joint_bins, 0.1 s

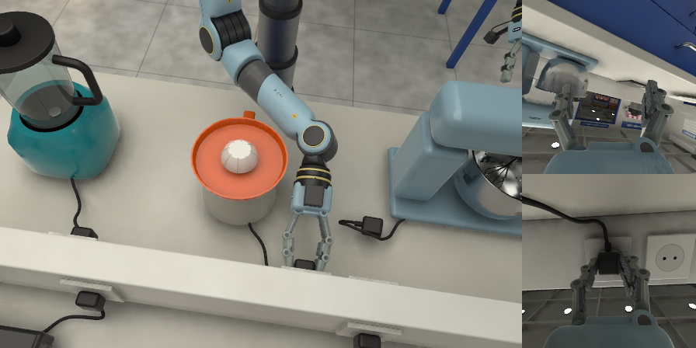R joints 15 6 77 -58 -47 71, 611 -442 82, 68 -67 -31, 71 71 1, 35. L joints 12 20 90 55 -56 -27, 592 257 98, 68 -48 -55, 43 87 -23, 104. Torso joints 555. Camera 705 -647 739, -38 34 -86, 61 79 5

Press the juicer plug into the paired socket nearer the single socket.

128 128 127 125 128 130 122 128 128 128 128 128 128 255 128
